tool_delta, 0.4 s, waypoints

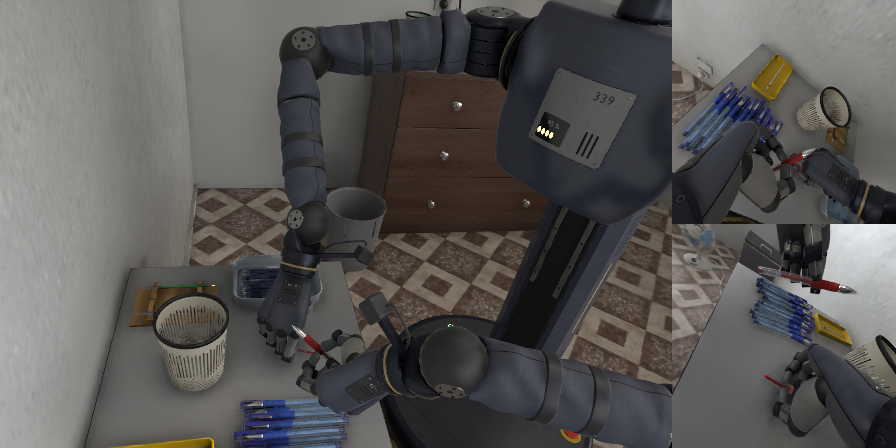R -8 648 531, 1 100 0, -24 0 -97, 0, tips 18 34 106, 19 56 108, 6 44 68, -10 40 60, -21 40 54. L 30 533 439, -31 43 84, 64 -56 53, 0, tips 18 -34 107, 19 -55 108, 6 -44 64, -10 -42 58, -21 -41 52. Camera 1263, 6 58 81, 99 -10 0

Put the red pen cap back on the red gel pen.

R501500488500500500499t500502499i500497498m500500497r500501498l500501498 L500500500500500500501t500495498i501505497m500500500r500500500l500500500
